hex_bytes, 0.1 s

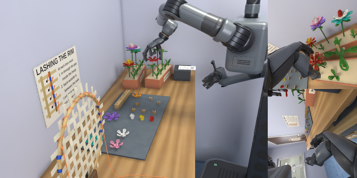R 440 550 1335, -9 -44 -89, -83 53 -18, 50, tips 17 13 124, 27 79 125, 6 80 125, -16 80 121. L 101 446 1452, 0 100 -1, 100 0 7, 74, tips 16 -2 124, 28 -93 125, 6 -93 124, -14 -43 58. Base. Camera 1491, -2 41 91, 100 5 0

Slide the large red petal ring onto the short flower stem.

80080080080080080079E8008008008008008008008008008008008008027FF81480080080052281C7FA802800800800800800800800800800800800800
